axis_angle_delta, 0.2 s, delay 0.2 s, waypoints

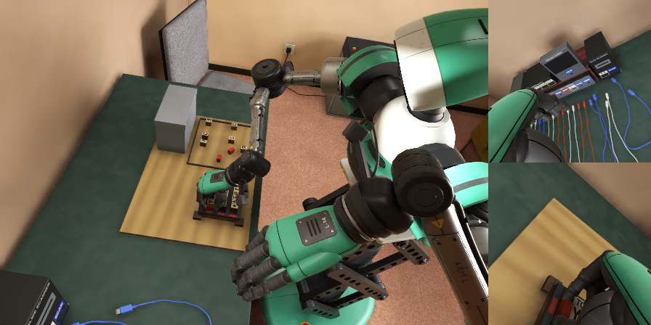R 471 -78 49, 0 0 -100, 96 -29 0, 8, tips 16 29 124, 16 60 125, 7 45 63, -10 42 56, -22 42 51. L 438 301 449, 0 0 -100, -100 0 0, 96, tips 15 12 123, 21 -106 124, 4 -106 125, -13 -107 122, -28 -104 102. Base. Camera 583 498 902, -21 -64 -74, -98 18 12

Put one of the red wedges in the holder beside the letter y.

right position: 0.0 0.0 -0.1; gripper: 1.1; thumb: 0.0 -0.2 0.0; index: 0.0 0.2 0.0; middle: 0.0 0.0 0.0; ring: 0.0 0.0 0.0; little: 0.1 -0.1 0.1
left position: 0.1 0.0 0.0; rotation: 0.21 -0.73 -0.65 0.1
base: 0.1 0.0 0.0
